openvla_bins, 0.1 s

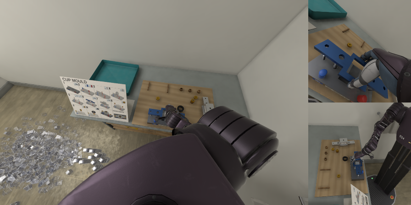R 80 74 679, -8 45 89, 15 -88 46, 73, tips 12 -2 105, 17 83 106, 4 83 105, -10 83 102, -23 80 89. Base. Head -28 62. Camera 749, 0 -47 -88

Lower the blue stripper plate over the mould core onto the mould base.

128 129 130 128 128 128 183 128 128 128 128 128 128 128 128 128 128 128 128 128 128 128 128 128 128 128 128
